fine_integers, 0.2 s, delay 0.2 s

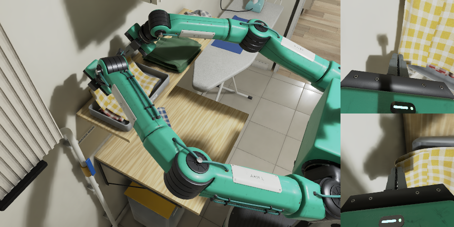R 874 39 432, 66 14 -73, -74 0 -67, 3. L 871 245 431, 66 -14 -74, -74 0 -67, 3. Base. Camera 285 716 1110, 32 -55 -77, -87 -50 -1
87412,3947,43231,-17900,17030,-5482,294,87082,24494,43083,-17840,18823,-8271,260,0,0,0

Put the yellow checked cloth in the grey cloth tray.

85945,3919,43286,-17982,17094,-5461,641,85762,24432,43128,-17915,18913,-8148,543,0,-5,-2
